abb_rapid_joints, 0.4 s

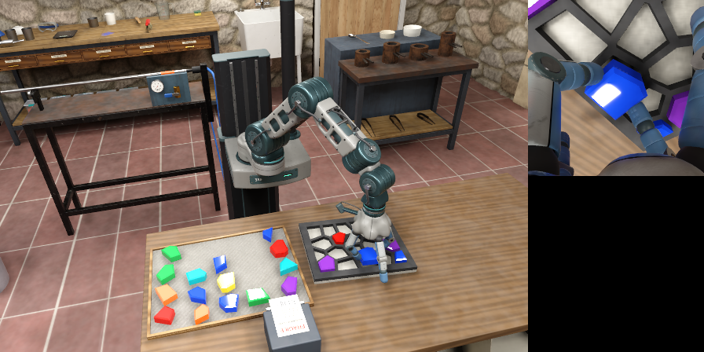R joints -6 -25 38 94 0 48 -61, 590 234 854, 0 0 -100, -2 100 0, 44, tips 0 -30 156, 99 0 155, 0 32 157, -100 0 155. Torso joints 584. Base. Camera 1409 -202 1729, -82 14 -55, 20 98 -5
MoveAbsJ [-5.5,-25.2,37.8,94.4,-0.2,48.0,-60.5], vmax, fine, tool0;
g_MoveTo 43.7;
Set_thumb [0.0,-30.4,156.4];
Set_index [98.6,0.0,155.4];
Set_middle [0.0,32.2,157.5];
Set_ring [-100.5,0.0,155.0];
Set_torso [583.9];
Set_base [0.0,0.0,0.0];

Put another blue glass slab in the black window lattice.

MoveAbsJ [-5.6,-25.4,37.7,94.9,0.4,47.3,-60.2], vmax, fine, tool0;
g_MoveTo 29.0;
Set_thumb [0.0,-11.3,147.9];
Set_index [98.2,0.0,155.5];
Set_middle [0.0,0.1,141.1];
Set_ring [-100.4,0.0,155.0];
Set_base [0.2,0.0,0.0];
